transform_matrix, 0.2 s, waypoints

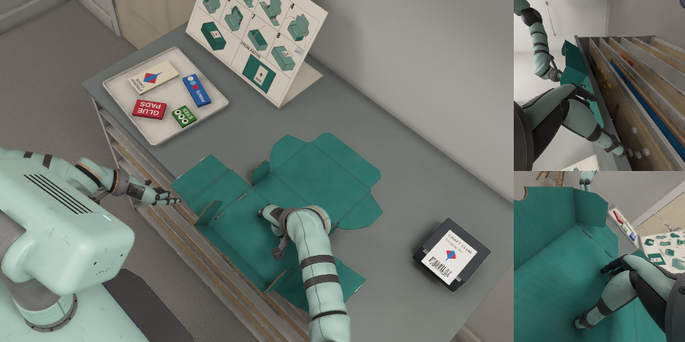R 494 7 11, 0 1 -100, 15 99 1, 61, tips 12 -12 102, 12 87 104, 5 37 63. L 368 271 6, 71 10 -70, -20 98 -6, 61, tips 13 10 103, 13 -89 104, 6 -37 62. Base. Camera 77 -314 1110, 39 36 -85, 72 -69 4
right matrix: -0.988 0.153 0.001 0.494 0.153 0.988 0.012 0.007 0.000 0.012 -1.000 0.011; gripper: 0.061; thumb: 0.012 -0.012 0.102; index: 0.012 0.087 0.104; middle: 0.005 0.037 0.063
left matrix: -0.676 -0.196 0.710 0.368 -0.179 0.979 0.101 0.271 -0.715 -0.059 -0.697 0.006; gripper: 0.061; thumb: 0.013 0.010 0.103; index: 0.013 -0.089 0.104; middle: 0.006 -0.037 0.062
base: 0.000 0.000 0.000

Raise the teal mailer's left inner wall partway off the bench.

right matrix: -0.988 0.152 -0.001 0.494 0.152 0.988 0.013 0.005 0.002 0.012 -1.000 0.003; gripper: 0.046; thumb: 0.012 -0.005 0.104; index: 0.014 0.075 0.107
left matrix: -0.671 -0.204 0.713 0.387 -0.181 0.977 0.109 0.272 -0.719 -0.056 -0.693 -0.015
